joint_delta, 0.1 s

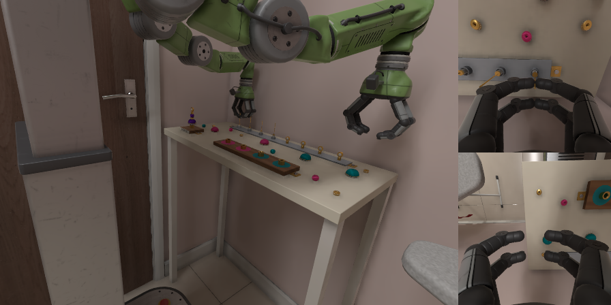R joints 21 -24 86 47 126 140 16, 456 -338 135, 0 0 -100, 0 100 0, 28, tips 18 -22 131, 18 22 130, -18 22 130, -18 -22 130. L joints 8 31 25 39 142 116 43, 630 275 51, 0 0 -100, 1 100 0, 0, tips 18 8 130, 18 -7 131, -18 -7 130, -18 7 130. Torso joints 819. Base. Camera -159 -523 257, 63 70 -32, 76 -65 7

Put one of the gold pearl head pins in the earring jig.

R500499500500500500500499t500499500i500500500m500500500r500500500 L498485530509480536481501t500498499i500503499m500502499r500498499
